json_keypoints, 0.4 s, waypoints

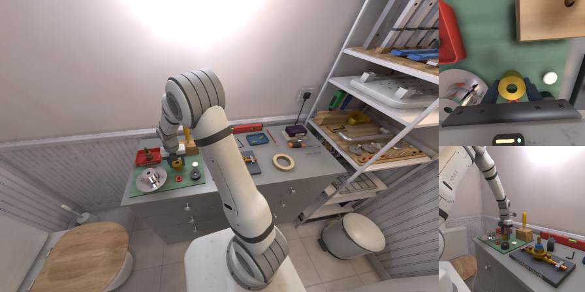R 531 204 45, 0 0 -100, -5 -100 0, 52. Base. Camera 3 128 664, 68 -20 -70, -28 -96 0
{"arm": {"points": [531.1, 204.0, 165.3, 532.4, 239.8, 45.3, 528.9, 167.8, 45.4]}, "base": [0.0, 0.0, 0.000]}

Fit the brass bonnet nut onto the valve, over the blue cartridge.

{"arm": {"points": [521.6, 159.5, 243.5, 502.7, 184.0, 123.4, 540.7, 134.7, 123.5]}, "base": [0.1, 0.0, -0.001]}
